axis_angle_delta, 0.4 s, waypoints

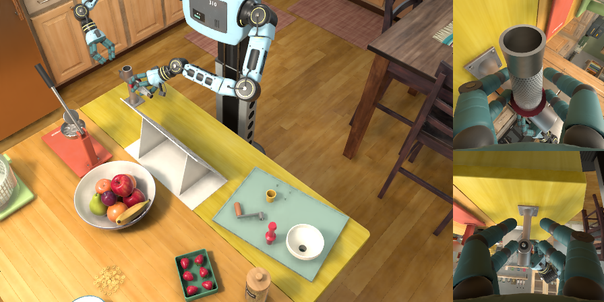R 384 -382 141, 15 69 -71, -99 13 -9, 30, tips 19 -23 131, 19 23 131, -19 23 131, -19 -23 131. L 438 -140 133, 53 -66 -53, 65 -9 76, 39, tips 18 27 131, 19 -28 131, -19 -31 131, -19 31 132. Base. Camera 1296 966 1360, -51 -37 -77, -60 80 1

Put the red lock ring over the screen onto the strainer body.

right position: 0.0 0.0 0.0; rotation: -0.93 -0.29 -0.24 0.1; gripper: 3.0; thumb: 0.0 0.0 0.0; index: 0.0 0.0 0.0; middle: 0.0 0.0 0.0; ring: 0.0 0.0 0.0
left position: 0.2 -0.1 0.5; rotation: -0.14 -0.99 0.00 28.2; gripper: 3.9; thumb: 0.0 0.0 0.0; index: 0.0 0.0 0.0; middle: 0.0 4.1 -1.7; ring: 0.0 -4.1 -1.7
base: 0.0 0.0 0.0
